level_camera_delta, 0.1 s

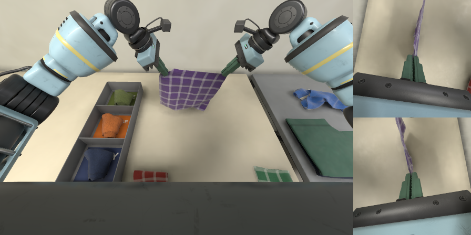R 189 299 436, -47 87 16, 1 -17 98, 2. L -45 294 430, 44 88 17, 1 19 -98, 2. Base. Head 0 54. Camera 1351, 0 81 59, 100 0 0

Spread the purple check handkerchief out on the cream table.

R501520479500500500498 L500520480500500500498 B500500500
